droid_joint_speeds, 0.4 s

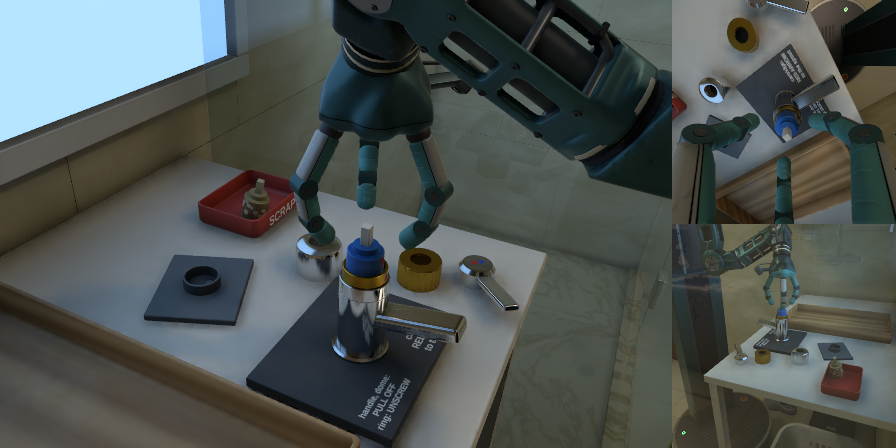R joints -38 -2 123 -41 -106 -119, 342 117 160, 1 0 -100, -76 65 -1, 66, tips 0 -41 152, 36 21 152, -36 21 152. Torso joints 813. Base. Camera -2 442 434, 66 -55 -51, -63 -78 4

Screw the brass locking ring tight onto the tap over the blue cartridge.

[0.48, 0.02, 0.15, 0.08, 0.03, -0.28, 0.55, 0.000, 0.000, 0.000, 0.000, 0.000, 0.000, 0.000, 0.000, 0.000, 0.000, 0.000, 0.000, 0.000]
